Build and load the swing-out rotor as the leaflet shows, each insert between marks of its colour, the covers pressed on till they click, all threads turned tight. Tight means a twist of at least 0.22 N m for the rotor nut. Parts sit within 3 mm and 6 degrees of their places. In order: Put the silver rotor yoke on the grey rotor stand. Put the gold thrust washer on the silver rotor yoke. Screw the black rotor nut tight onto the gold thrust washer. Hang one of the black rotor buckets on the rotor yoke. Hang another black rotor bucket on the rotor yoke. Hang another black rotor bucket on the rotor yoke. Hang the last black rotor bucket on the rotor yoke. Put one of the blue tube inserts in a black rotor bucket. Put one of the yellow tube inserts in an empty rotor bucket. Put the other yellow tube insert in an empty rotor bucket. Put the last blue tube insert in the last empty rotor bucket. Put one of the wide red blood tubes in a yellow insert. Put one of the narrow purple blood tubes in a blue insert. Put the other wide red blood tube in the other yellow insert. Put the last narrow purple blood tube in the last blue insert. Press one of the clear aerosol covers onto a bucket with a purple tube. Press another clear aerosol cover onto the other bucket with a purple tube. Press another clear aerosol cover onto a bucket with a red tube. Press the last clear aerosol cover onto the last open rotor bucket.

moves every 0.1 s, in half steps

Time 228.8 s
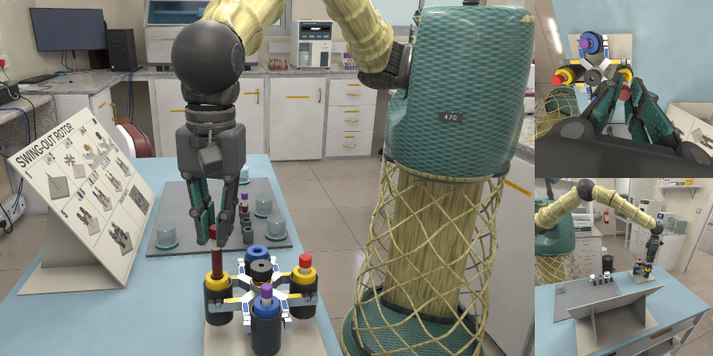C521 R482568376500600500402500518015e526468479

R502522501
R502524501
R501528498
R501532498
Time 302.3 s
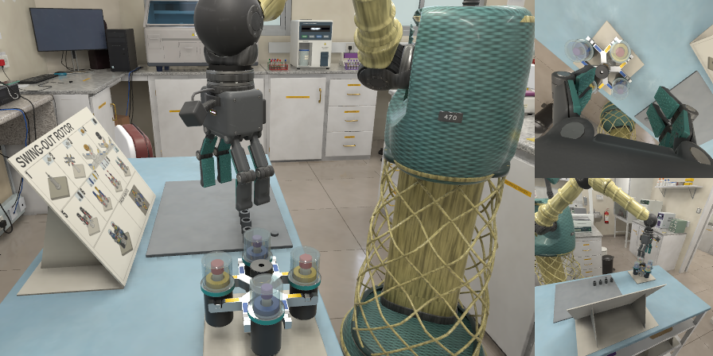C521 R488557386500600500441500581090e544451481

hold
hold
hold
hold
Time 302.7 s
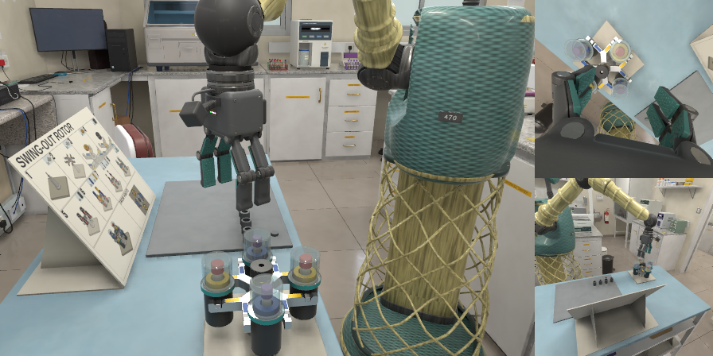C521 R488557386500600500441500581090e544451481

done
